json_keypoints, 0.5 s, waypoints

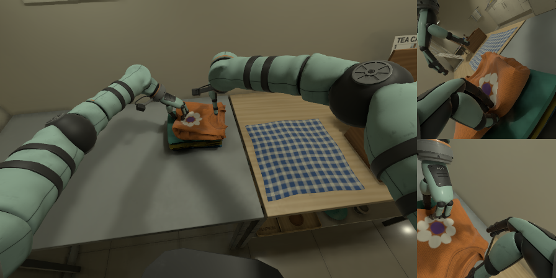R 626 69 165, 0 -1 -100, 96 27 -1, 81, tips 13 -11 103, 18 89 104, 4 89 105. L 619 204 80, 4 -6 -100, -15 99 -7, 10, tips 13 -26 105, 17 -50 105, 3 -49 105. Base. Head 8 46. Camera 122 13 596, 62 10 -78, 14 -99 -1
{"right": {"points": [626.1, 70.2, 284.6, 577.1, 56.1, 164.9, 674.1, 82.8, 164.4], "thumb": [12.6, -10.5, 103.2], "index": [17.9, 88.9, 104.3], "middle": [3.6, 89.5, 105.3]}, "left": {"points": [614.0, 211.3, 199.2, 616.7, 219.1, 78.6, 621.1, 189.0, 80.5], "thumb": [12.9, -26.2, 104.7], "index": [17.5, -49.6, 104.6], "middle": [3.2, -48.9, 105.0]}, "base": [0.0, 0.0, 0.000], "head": [0.139, 0.803]}

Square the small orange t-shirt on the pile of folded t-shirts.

{"right": {"points": [626.3, 70.1, 284.6, 577.3, 56.1, 164.9, 674.3, 82.8, 164.3], "thumb": [12.6, -10.5, 103.4], "index": [17.9, 89.3, 104.5], "middle": [3.6, 88.9, 105.3]}, "left": {"points": [614.0, 209.0, 198.4, 617.4, 211.8, 78.1, 620.3, 192.1, 79.4], "thumb": [12.6, -34.9, 104.0], "index": [17.4, -41.7, 105.2], "middle": [3.2, -40.3, 105.2]}, "base": [0.2, 0.0, 0.000], "head": [0.138, 0.803]}
